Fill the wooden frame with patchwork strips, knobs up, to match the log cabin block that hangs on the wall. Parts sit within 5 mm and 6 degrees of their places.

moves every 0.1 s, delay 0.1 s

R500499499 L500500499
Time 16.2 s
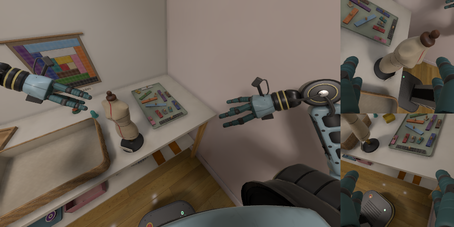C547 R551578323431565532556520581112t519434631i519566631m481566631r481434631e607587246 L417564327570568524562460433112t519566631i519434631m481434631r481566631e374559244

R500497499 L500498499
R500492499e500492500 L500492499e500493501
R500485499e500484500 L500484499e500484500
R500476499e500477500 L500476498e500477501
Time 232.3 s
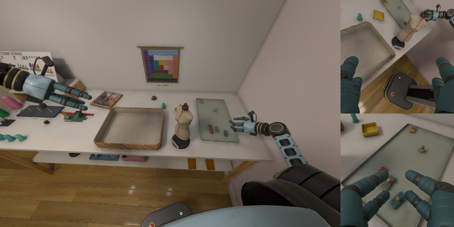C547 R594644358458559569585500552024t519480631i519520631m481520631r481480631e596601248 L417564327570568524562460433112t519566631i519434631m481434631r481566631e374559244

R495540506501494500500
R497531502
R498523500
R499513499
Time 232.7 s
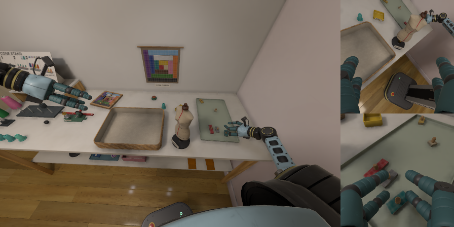C547 R593655360454558567582500557024t519480631i519520631m481520631r481480631e593603253 L417564327570568524562460433112t519566631i519434631m481434631r481566631e374559244

R500506499
hold
hold
hold
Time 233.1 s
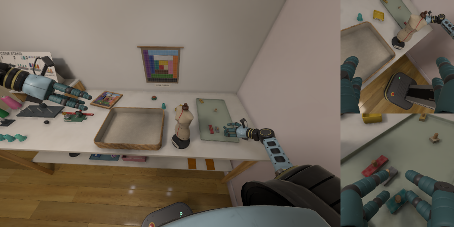C547 R593657360454559567582500557024t519480631i519520631m481520631r481480631e592604255 L417564327570568524562460433112t519566631i519434631m481434631r481566631e374559244

R501503498t500505500i500495500m500495500r500505500
R501507498
R501510498t500505500i500495500
R500510499t500505500i500495500m500495500r500505500
R500508499t500505500i500495500m500495500r500505500
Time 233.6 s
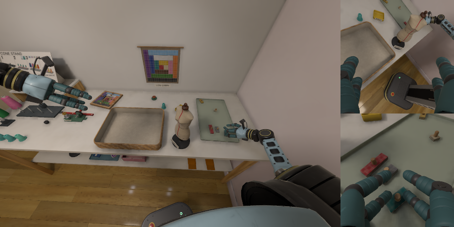C547 R593659360454559567582500557015t519485631i519516631m481516631r481484631e591605255 L417564327570568524562459433112t519566631i519434631m481434631r481566631e374559244

R500505499t500505500i500495500r500505500
R500503499t500505500i500495500m500495500r500505500
Rt500505500i500495500m500501500r500499500
Rt500505500i500495500m500501500r500499500
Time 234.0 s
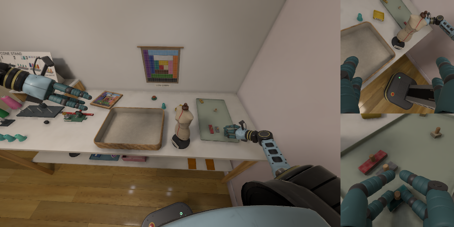C547 R594662360454559567582500557002t519491631i519510631m481513632r481488632e590605257 L417564327570568524562460433112t519566631i519434631m481434631r481566631e374559244

Rt500501499i500499499m500497499r500503499
Rt500503498i500495497m500491497r500509497
R500498499t500506496i500489494m500486494r500514494
R500496499t500509495i500485492m500482492r500518492
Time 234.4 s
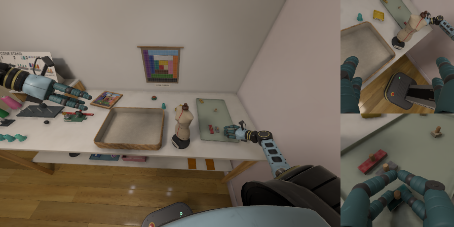C547 R593662360454559567582500557000t519494630i519507630m481512631r481488631e590605256 L417564327570568524562459433112t519566631i519434631m481434631r481566631e374559244

R500494499t500503499i500495498m500492497r500509497
R500489499t500501500i500498499m500495498r500506498
R500485499t500501500
R500481499t500501499i500498499
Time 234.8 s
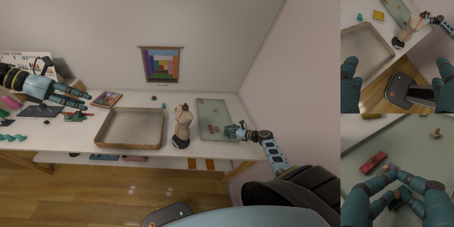C547 R594660360454559567582500557000t519494630i519507630m481512631r481488631e591605255 L417564327570568524562459433112t519566631i519434631m481434631r481566631e374559244

R500478499m500494498
R500472498500501500500
R500463498500503500500e514489486
R500452496500506500500
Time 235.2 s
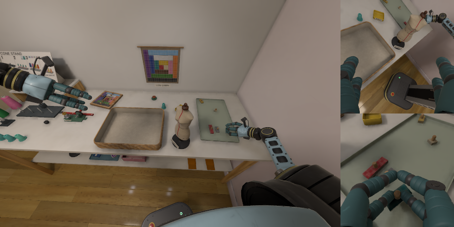C547 R594652360455559567583500556000t519493630i519507630m481512631r481488631e594602252 L417564327570568524562459433112t519566631i519434631m481434631r481566631e374559244

R500442494500509500500t500502500i500497499
R499435492501512500500
R499431490501514501500
R500429488501516501500
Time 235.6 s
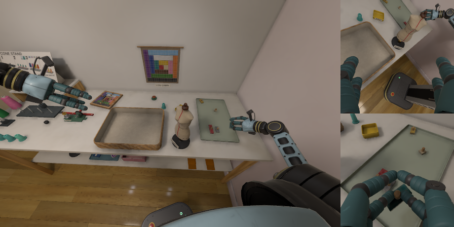C547 R594633358463559571589499546000t519494631i519507630m481512631r481488631e599597243 L417564327570568524562459433112t519566631i519434631m481434631r481566631e374559244

R500429487500517501500
R499429487500517500500
R499430487501517500500
R498431487501516500500
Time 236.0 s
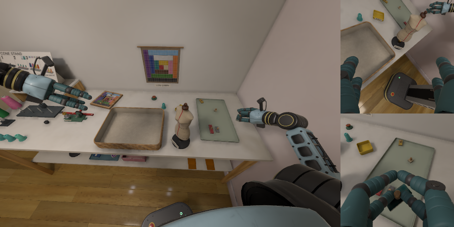C547 R594609354477559577596500529000t519494631i519507630m481512631r481488631e602593237 L417564327570568524562459433112t519566631i519434631m481434631r481566631e374559245

R497434488501514501500
R497440491501512500500e510488511
R497450493500510500500
R498467496
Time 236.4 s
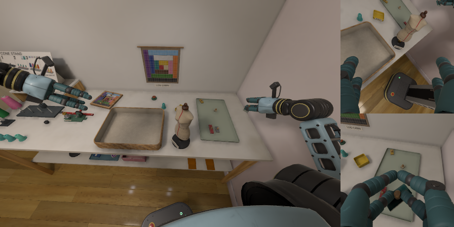C547 R593587351490559580599500513000t519494631i519507630m481512631r481488631e605589240 L417564327570568524562459433112t519566631i519434631m481434631r481566631e374559245

R498483497
hold
hold
R500499499
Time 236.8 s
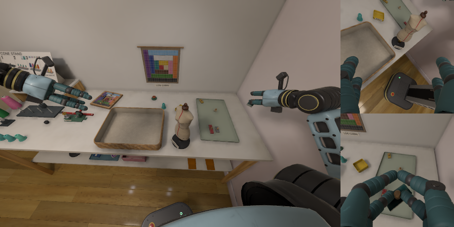C547 R593581350493559580600500509000t519494631i519507630m481512631r481488631e606588241 L417564327570568524562459433112t519566631i519434631m481434631r481566631e374559244

hold
B501501501
B505505502
B509510505
B514515508
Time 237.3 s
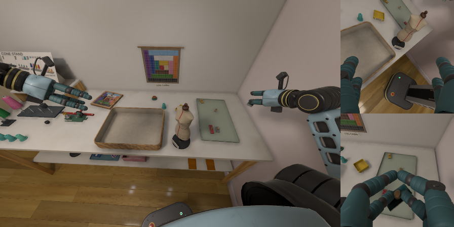C547 R592582351493559580600500509000t519494631i519507630m481512631r481488631e604588243 L417564327569568524562460433112t519566631i519434631m481434631r481566631e372560245

B519519511
B524524513
B528529515
B532533518
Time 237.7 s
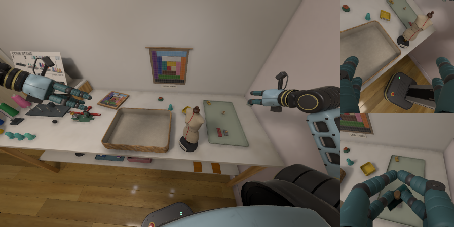C547 R592582351493559580600500509000t519494631i519507630m481512631r481488631e605588242 L416564327570568524562460433112t519566631i519434631m481434631r481566631e374560245

B535537520
B538540522
B541543523
B543546525
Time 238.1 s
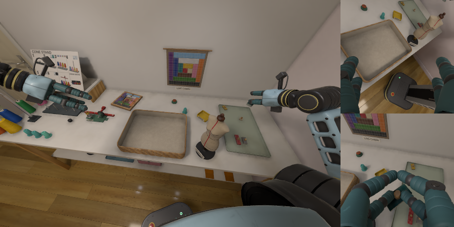C547 R593582351493559580600500509000t519494631i519507630m481512631r481488631e602588244 L417564327570568524562460433112t519566631i519434631m481434631r481566631e371559245

B545549526
B547550527
B549551527
B549552527
